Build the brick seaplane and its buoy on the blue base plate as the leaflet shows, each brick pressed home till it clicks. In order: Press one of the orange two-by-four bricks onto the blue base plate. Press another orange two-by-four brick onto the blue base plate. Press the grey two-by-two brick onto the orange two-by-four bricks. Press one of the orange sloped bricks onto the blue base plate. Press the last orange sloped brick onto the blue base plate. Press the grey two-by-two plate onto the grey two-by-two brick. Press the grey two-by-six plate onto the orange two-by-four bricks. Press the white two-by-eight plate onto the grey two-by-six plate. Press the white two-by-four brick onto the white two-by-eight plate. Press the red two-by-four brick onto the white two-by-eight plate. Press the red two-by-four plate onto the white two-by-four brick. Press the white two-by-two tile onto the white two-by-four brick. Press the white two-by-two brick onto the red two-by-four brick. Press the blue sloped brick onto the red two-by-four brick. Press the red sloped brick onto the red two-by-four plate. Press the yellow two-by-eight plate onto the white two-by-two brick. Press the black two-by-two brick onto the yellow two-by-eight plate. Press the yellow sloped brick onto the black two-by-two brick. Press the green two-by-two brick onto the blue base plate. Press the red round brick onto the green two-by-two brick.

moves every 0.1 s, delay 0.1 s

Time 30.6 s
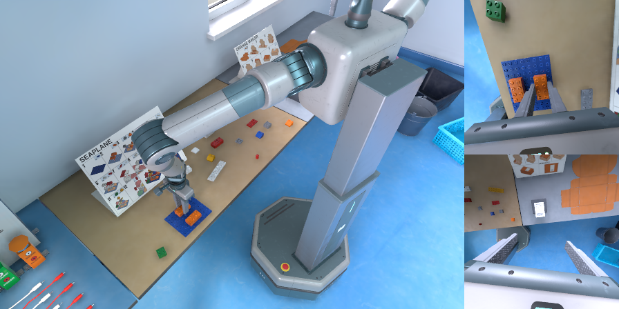C547 R619656620500600500580500560128e694570584 L441786432500600500423500563030e445644393

L502502501
L501507502
L501513501
L501514501
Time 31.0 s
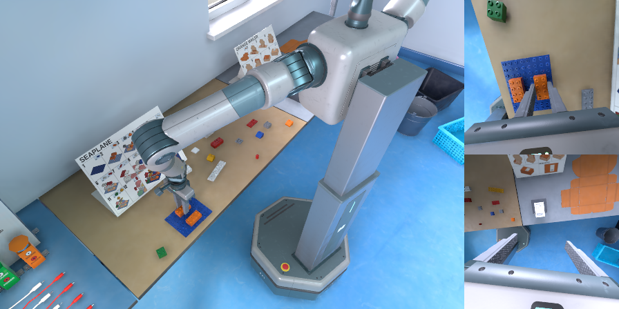C547 R619656620500600500580500560128e694570584 L442786432499600499423500563030e445644393

hold
hold
hold
hold
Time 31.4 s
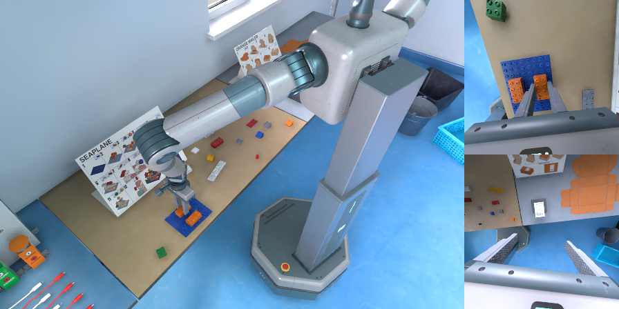C547 R620656620500600499580501560128e694570584 L442787432499600499423500563030e445645393

hold
L501505500
L501500499
L501499499
L501499499501500499511
hold
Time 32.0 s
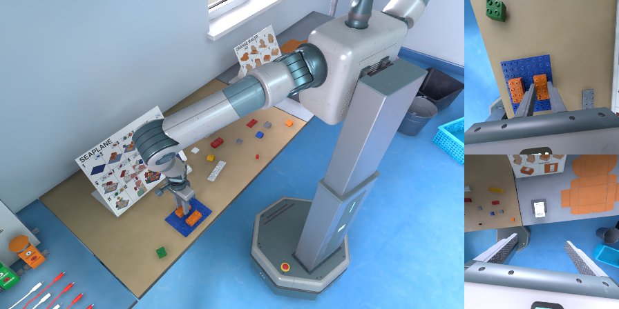C547 R619656620500600500580500560128e694570584 L442787432499600499423500563030e445644393

L502499500
L502499500500500500500
L501497500
L501488500
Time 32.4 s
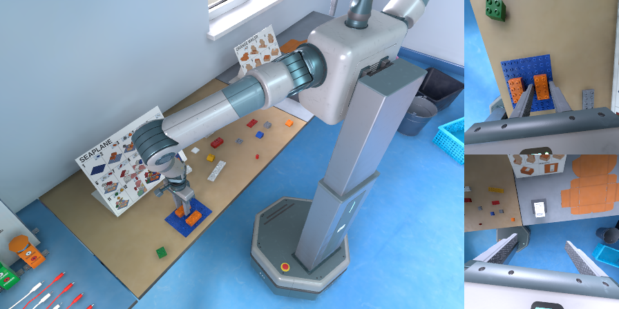C547 R619656620500600500580500560128e695570584 L442787432500600500423500563041e445644393

L502478502
L512475515
L525478531
L537485549
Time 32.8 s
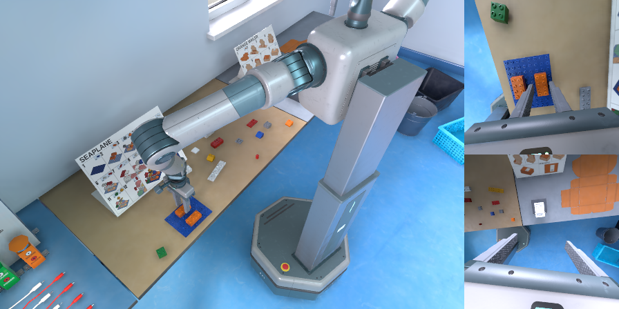C547 R619656620500600500580500560128e694570584 L443782433500600500423500563041e446641391

L545489559500500500506e488521526
L549493566e484528537
L551494568e484534544
L552496568
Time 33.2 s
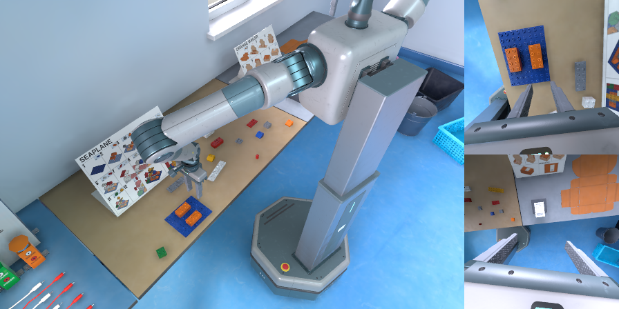C547 R619656620500600500580500560128e694570584 L455778451500600500423500563047e443646397

L552496568501499500500
L552497568
L552498568e494545566
L553499568e497545572
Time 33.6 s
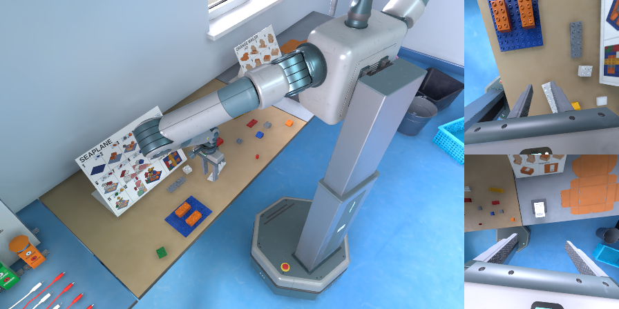C547 R619656620500600500580500560128e694570584 L471777473500600500422500563047e439659413

L552498568e502544577
L553499568500500500500e508543579
L552499568e513541580
L553500568e519538581
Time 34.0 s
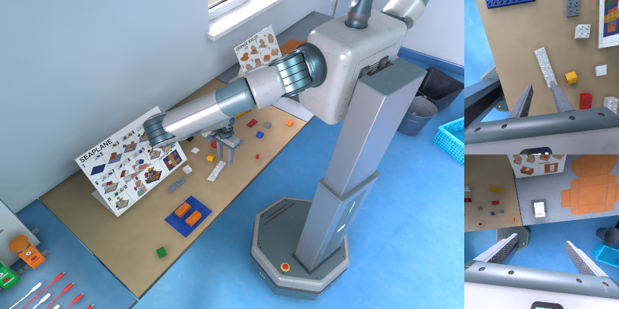C547 R619656620500600500580500560128e695570584 L488777496500600500422500563047e438674437

L552500568e524535581
L552500568e529531580
L552501567500499500500e534527578
L552501567e538524576
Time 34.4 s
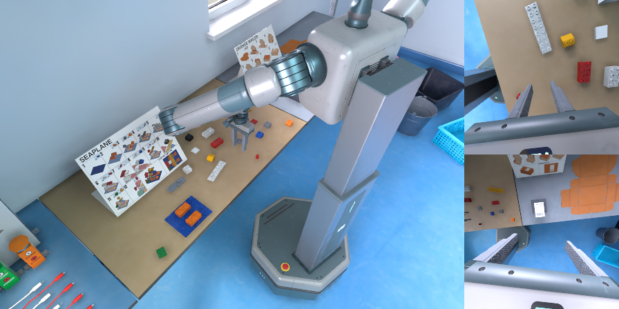C547 R620656620500600500580500560128e695570584 L504777518500600500422500563047e445686463

L553501567e542520573
L553502567e546517570
L552503568e549513567
L551504567
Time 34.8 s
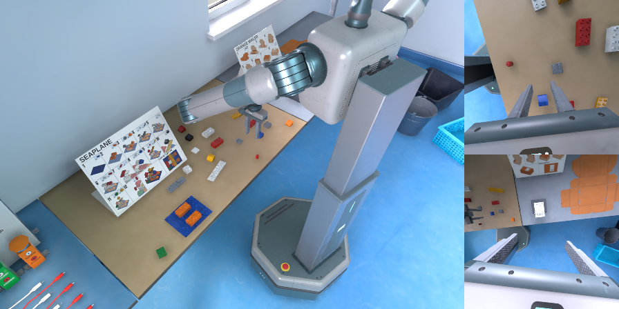C547 R620656620500600500580500560128e695570584 L521778541500600499421500562047e458693488

L549506564
L542507554
L533508542
L520506525
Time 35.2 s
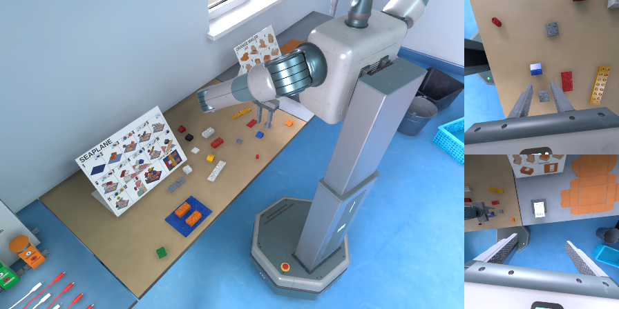C547 R620656620500600500580500560128e695570584 L536780562499600499421500562047e474696507

L510504512
hold
hold
hold
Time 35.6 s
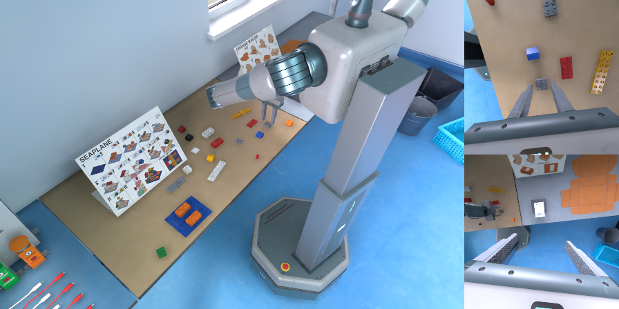C547 R620656620500600500580500560128e695570584 L541782569499600499421500562047e480697513

hold
hold
hold
L499499498
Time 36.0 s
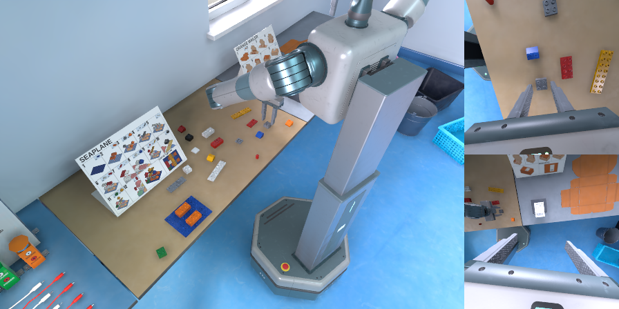C547 R620656620500600499580501560128e695570584 L541782569500600500421500562047e481697513

hold
hold
hold
hold
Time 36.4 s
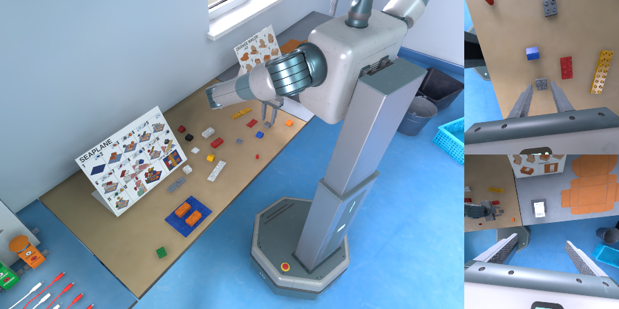C547 R620656620500600500580501560128e695570584 L541782569500600500421500562047e480697512

L500509499501501500500
L500518499501503499500
L500520499
L500514499
hold
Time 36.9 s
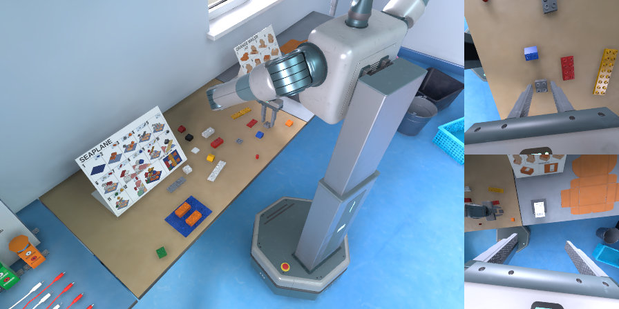C547 R620656620500600500580501560128e695570584 L541786569500600500423500563047e481698512

L500503499500500500460
L500501499500500500460
L500500499500500500460
L500499499500500500490
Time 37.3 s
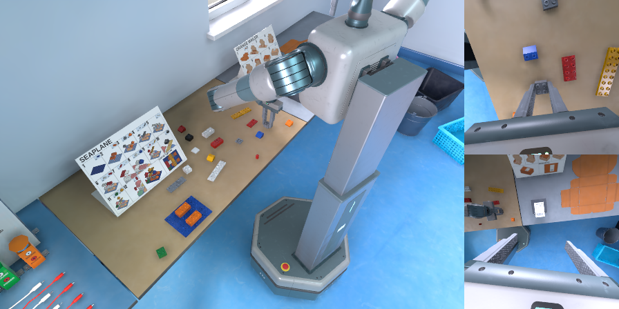C547 R620656620500600500580501560128e695570584 L541788569500600500423500564031e482699511

L500499499500500500490
L500497499500500500490
L499492497
L491480486
L481470471
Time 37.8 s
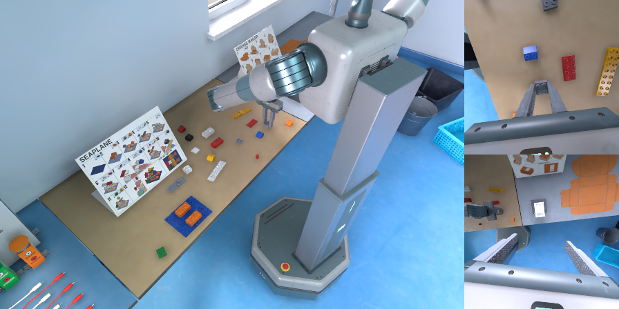C547 R620656620500600499580501560128e695570584 L541787569500600500423500564030e482699511

L469468453
L461472440
L455479432
L453485428
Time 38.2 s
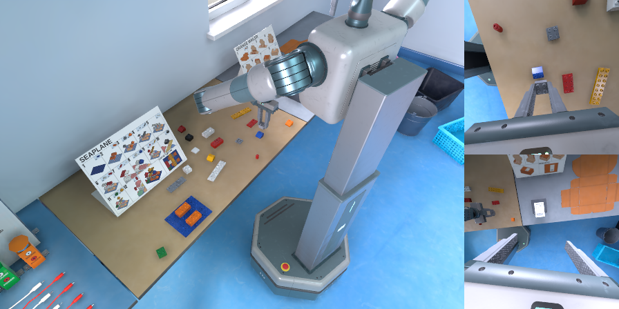C547 R620656620500600499580501560128e695570584 L532778554500600501423500564030e469695502

L452490426
L453493425
L452495426
L452496426e463475425
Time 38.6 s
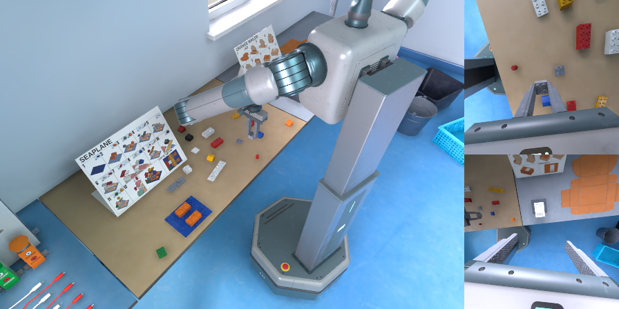C547 R620656620500600499580501560128e695570584 L517774531500600501423500564030e453691481

L452498426e467471422
L452499425e472468420
L453500426500499500500e477465417
L453501426e483462417
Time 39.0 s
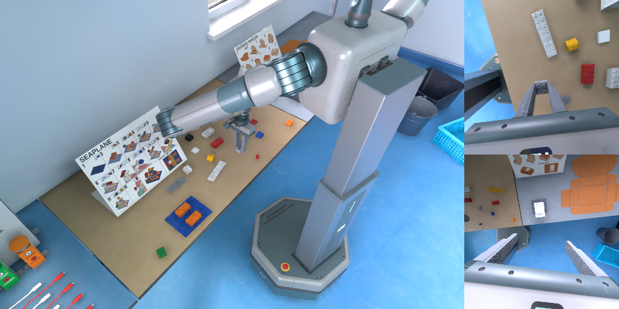C547 R620656620500600499580501560128e695570584 L501774507500600500423500564030e442683455

L453502426e489459418
L452504426e494455420
L452505427
L452506427
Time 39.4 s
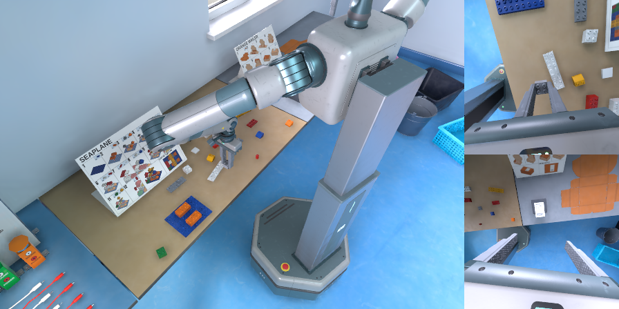C547 R619656620500600499580501560128e695570584 L486775483500600501423500563030e438670428

L453507427
L453508427
L453510428
L455513430
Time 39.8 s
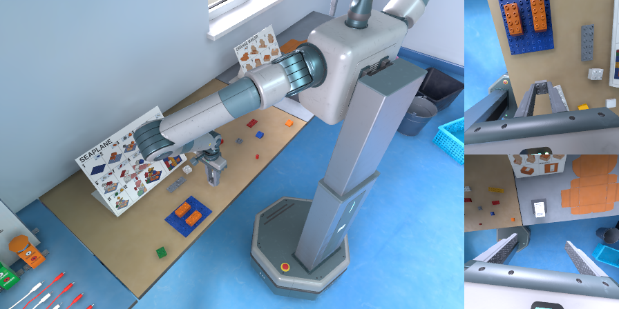C547 R619656620500600500580501560128e695570584 L471778460501600500423500563030e441655406

L462515441
L471516454
L482512472
hold
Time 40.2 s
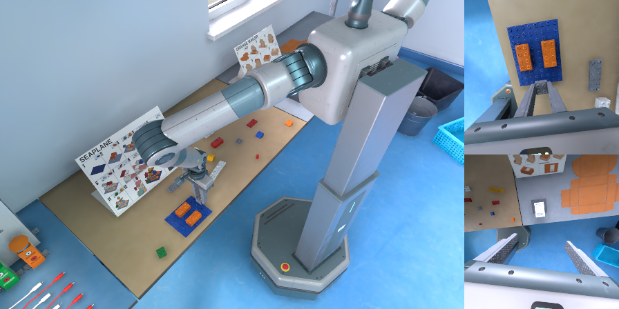C547 R619656619500600500580500560128e694570584 L460783441501600501423500563030e444646395

hold
hold
hold
hold
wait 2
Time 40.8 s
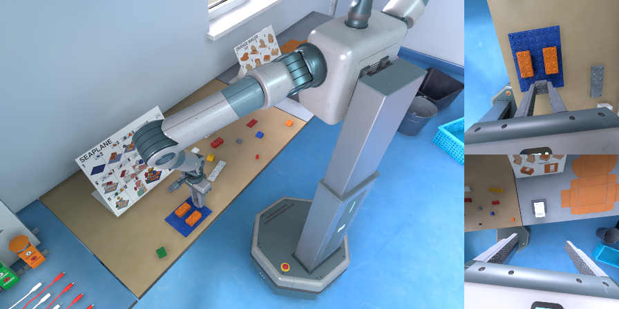C547 R619656620500600500580500560128e694570584 L458784439500600500423500563030e445646394

L501499500
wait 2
L501503500
L501506500
L501506500
L501503501
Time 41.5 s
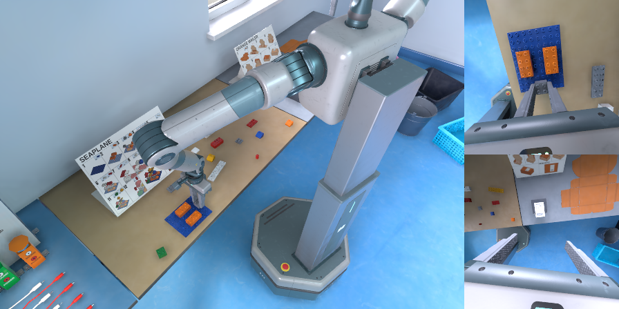C547 R619656620500600500580500560128e694570584 L458785440500600500423500563030e445647394

L500501501
L499500500
L499500499
L499500497
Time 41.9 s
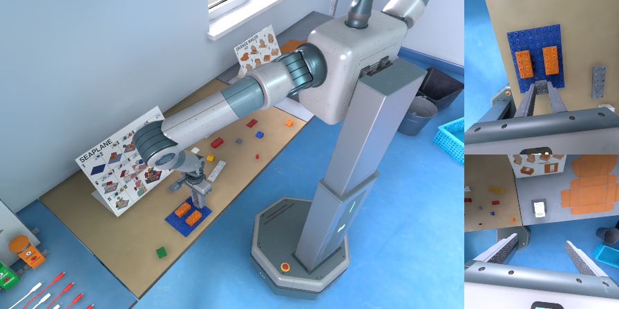C547 R619656620500600500580500560128e694570584 L458786440500600500422500563030e445647395

L501500497
L503501497
L503501499
L503502501
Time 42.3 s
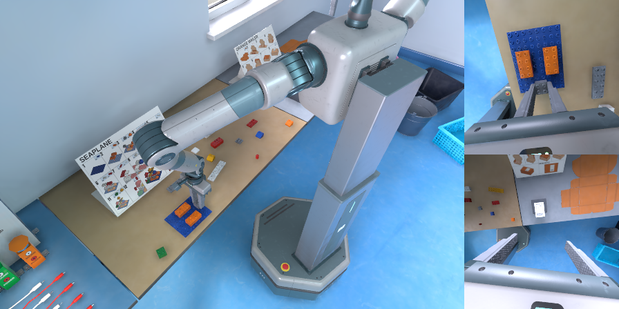C547 R619656620500600500580500560128e694570584 L458786439500600501423500563030e445647395

L502506501
L501510501
L501510501500500500500
hold
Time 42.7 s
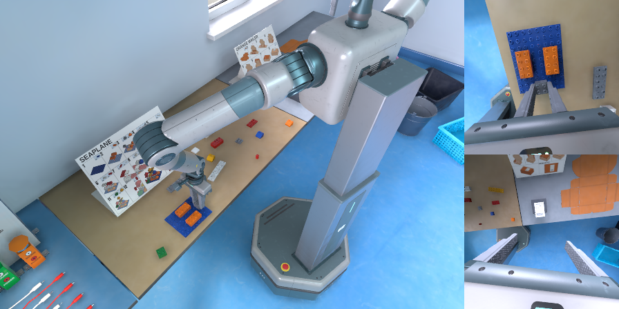C547 R620656620500600500580500560128e694570584 L458787439500600500423500563030e444648395

hold
hold
L501503500
L501500499
L501499499
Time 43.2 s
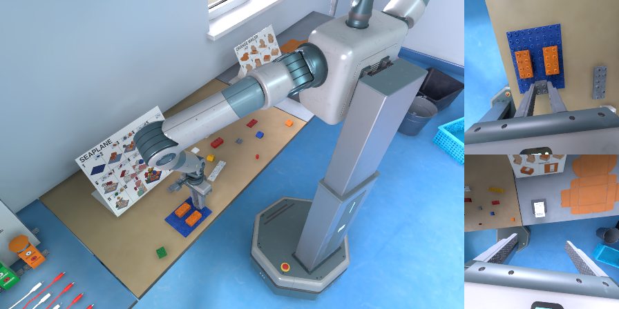C547 R620656620500600500580501560128e694570584 L458787439500600500422500563030e444648395

L501499499500500500511
hold
L501499500
hold
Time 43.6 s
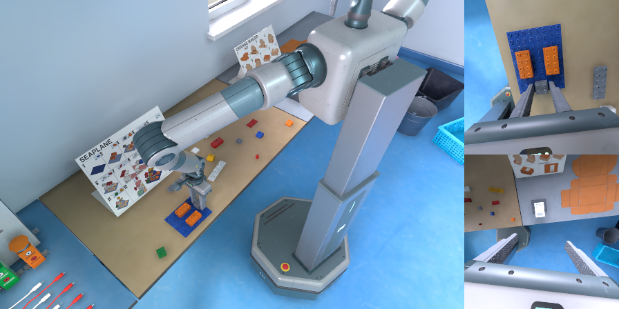C547 R619656620500600500580500560128e694570584 L458787439500600500423500563041e445648395

L501497500
L500488500
L503479502
L514476515
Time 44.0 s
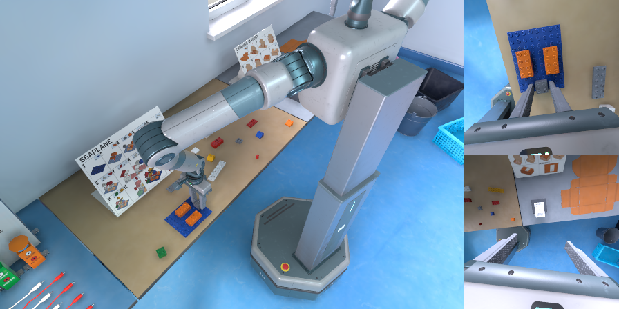C547 R619656620500600500580500560128e694570584 L458785439500600500422500563041e445647395

L528479531
L543485547e490521525
L551489558500501500506e487534540
L555492564
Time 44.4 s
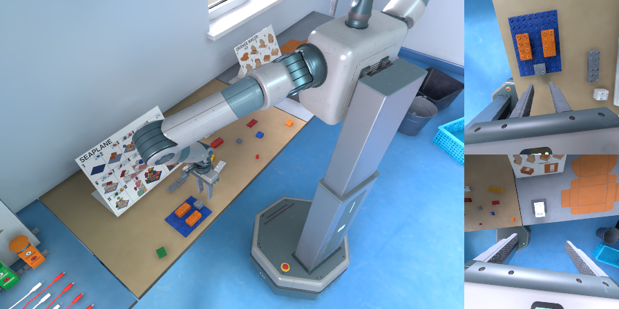C547 R619656619500600500580500560128e694570584 L467779450500600500423500563041e444647396

L558494566
L559496566500501500500
L560496566e497556572
L560497566500501500500e502555578
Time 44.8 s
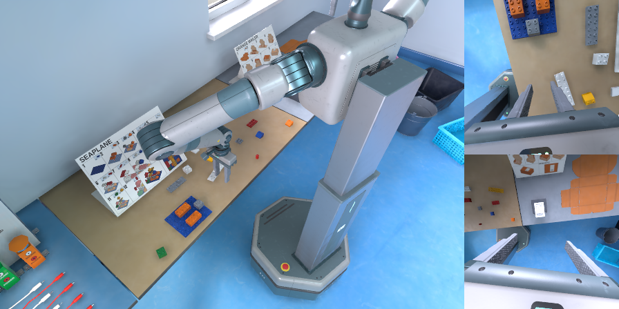C547 R619656620500600500580500560128e694570584 L485777471500600500423500564047e440662413

L559497566e509554583
L559498567500501500500e516552585
L560499566e522549586
L560499566500502500500e529544587
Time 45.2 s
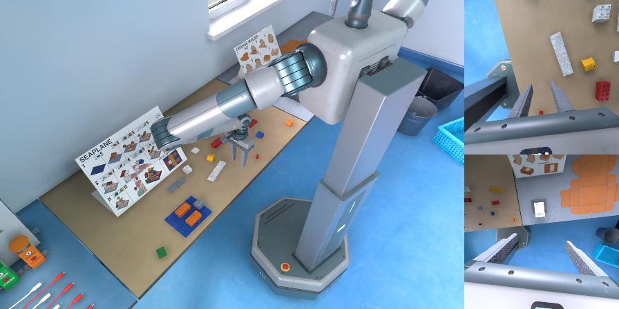C547 R619656620500600500580500560128e694570584 L503777493500600500424500565047e441680438

L559499566e534539585
L560499566e540534583
L559500566501501500500e544529580
L559500566
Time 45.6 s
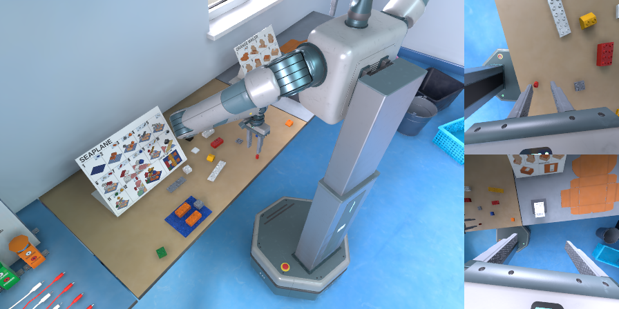C547 R620656620500600500580500560128e695570584 L522777515500600499425500566047e451694466

L559501566501501500500
L559501566
L559501566501501500500
L559502566
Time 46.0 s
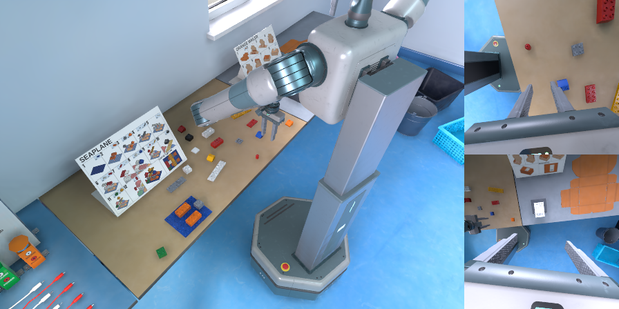C547 R620656620500600500580500560128e695570584 L541778538499600499425500567047e467701491

L559502566501501500500
L558504565
L556505562501502499500
L548507553
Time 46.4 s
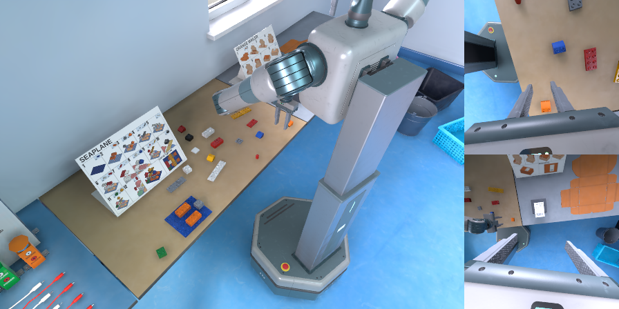C547 R620656620500600500580500560128e695570584 L559779560499600499426500567047e487703511

L538509542
L523507526
hold
L503501503501500500500
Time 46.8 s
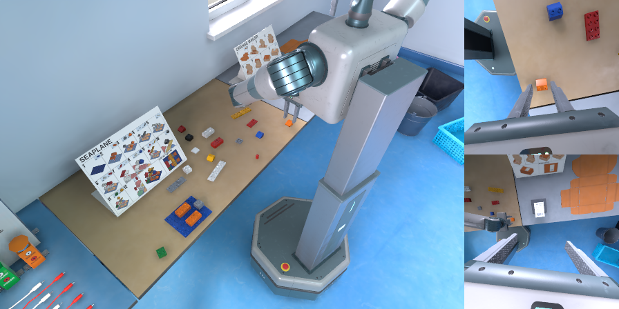C547 R620656620500600499580501560128e694570584 L571782573500600499427500568047e504702522

hold
L500500499
hold
hold
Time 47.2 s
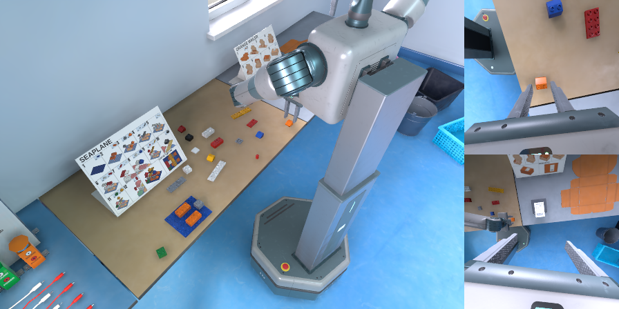C547 R620656620500600500580500560128e694570584 L572782574500600500427500568047e505702522

L500510499501501500500
L500519498
L500521498
L500515498500501500500
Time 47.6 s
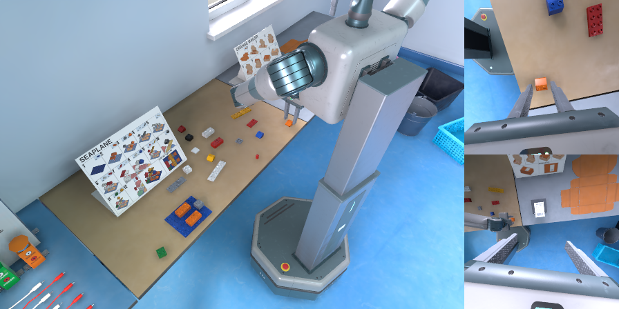C547 R620656620500600499580501560128e694570584 L572786573500600500427500569047e506703522

hold
L500503499500500500460
L499501499500500500460
L499500499500500500470
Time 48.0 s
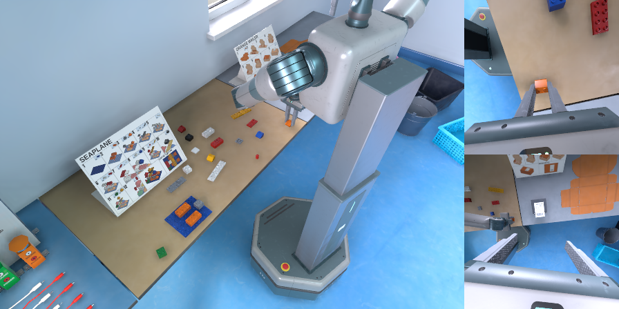C547 R620656620500600500580501560128e694570584 L572789573500600500428500569030e507704521

hold
L499499499
L500497499
L498494496
L488489483
L474485468
